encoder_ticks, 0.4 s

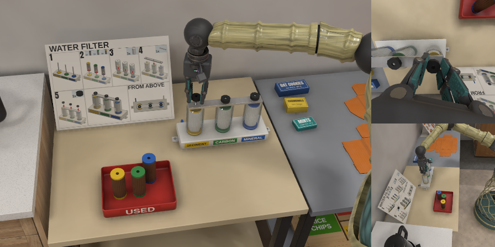R joints 125 56 53 90 108 84 -94, 782 -462 199, 0 -1 -100, 86 51 -1, 29. Torso joints 563. Camera 135 426 1132, 44 -57 -70, -78 -63 2
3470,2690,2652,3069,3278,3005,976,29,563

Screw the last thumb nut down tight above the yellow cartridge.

3462,2692,2651,3071,3279,2996,975,17,563
